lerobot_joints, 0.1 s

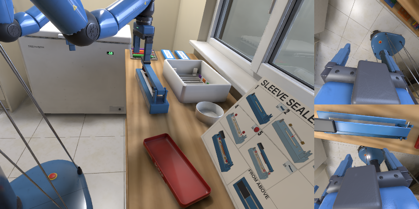R joints -29 31 81 0 -112 29, 541 44 990, 0 0 -100, 0 -100 0, 94. L joints 40 -8 122 0 -114 -40, 304 401 930, 0 0 -100, 0 -100 0, 94. Torso joints 759. Base. Camera 175 -667 1255, 47 69 -54, 86 -50 11
{"right_j1.pos": -29.5, "right_j2.pos": 31.1, "right_j3.pos": 80.6, "right_j4.pos": 0.0, "right_j5.pos": -111.8, "right_j6.pos": 29.4, "right_grip.pos": 100, "left_j1.pos": 39.8, "left_j2.pos": -8.3, "left_j3.pos": 122.4, "left_j4.pos": 0.0, "left_j5.pos": -114.1, "left_j6.pos": -39.8, "left_grip.pos": 100, "t1.pos": 758.9, "forward.pos": 0.0, "left.pos": 0.0, "turn_left.pos": 0.0}

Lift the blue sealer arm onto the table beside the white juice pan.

{"right_j1.pos": -29.4, "right_j2.pos": 30.8, "right_j3.pos": 81.2, "right_j4.pos": 0.0, "right_j5.pos": -112.0, "right_j6.pos": 29.4, "right_grip.pos": 100, "left_j1.pos": 39.6, "left_j2.pos": -8.6, "left_j3.pos": 122.8, "left_j4.pos": -0.1, "left_j5.pos": -114.1, "left_j6.pos": -39.7, "left_grip.pos": 100, "t1.pos": 758.9, "forward.pos": 11.5, "left.pos": 9.2, "turn_left.pos": 2.9}
